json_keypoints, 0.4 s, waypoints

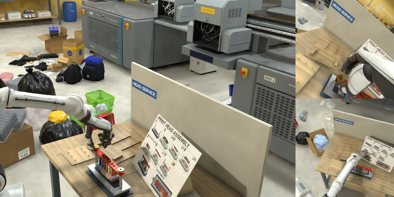R 557 94 150, -1 0 -100, 97 26 -1, 40, tips 18 34 177, 33 95 178, 9 96 178, -14 57 94, -31 55 84. Base. Camera 229 -1426 1055, 33 86 -39, 94 -35 3
{"arm": {"points": [558.2, 94.3, 269.9, 528.6, 86.0, 150.1, 586.1, 101.6, 149.6], "thumb": [17.9, 34.4, 176.6], "index": [33.4, 94.9, 177.8], "middle": [8.8, 95.6, 177.5], "ring": [-14.1, 57.2, 94.0], "little": [-30.6, 55.4, 84.3]}, "base": [0.0, 0.0, 0.000]}

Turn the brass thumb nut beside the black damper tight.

{"arm": {"points": [527.4, 106.4, 270.2, 500.0, 98.5, 150.3, 554.9, 113.3, 150.2], "thumb": [22.5, 38.0, 176.8], "index": [33.4, 96.0, 177.8], "middle": [8.8, 95.9, 177.6], "ring": [-14.2, 57.2, 94.1], "little": [-30.4, 55.6, 83.9]}, "base": [-0.1, 0.1, 0.001]}
